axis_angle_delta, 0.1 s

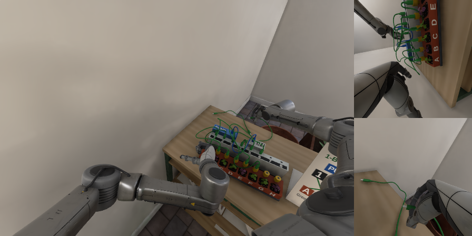R 639 -727 73, 18 20 -96, 83 -56 4, 0, tips 18 39 121, 22 61 123, 7 48 68, -11 46 60. L 477 -225 163, 80 37 -48, -39 92 5, 73, tips 9 10 133, 16 -112 134, 7 -47 80, -11 -43 71. Base. Head -19 42. Camera 134 -32 715, 70 -24 -67, -32 -95 0

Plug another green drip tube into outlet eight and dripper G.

right position: -0.3 0.1 5.1; rotation: -0.81 0.29 0.51 6.9; thumb: 0.2 2.3 -1.1; index: 0.1 -2.2 -1.4; middle: 0.0 0.0 0.0; ring: 0.0 0.0 0.0
left position: 0.0 0.0 0.0; gripper: 7.4; thumb: 0.0 0.0 0.0; index: 0.0 0.0 0.0; middle: 0.0 0.0 0.0; ring: 0.0 0.0 -0.1
base: 0.0 0.0 0.0
head: 0.1 0.0
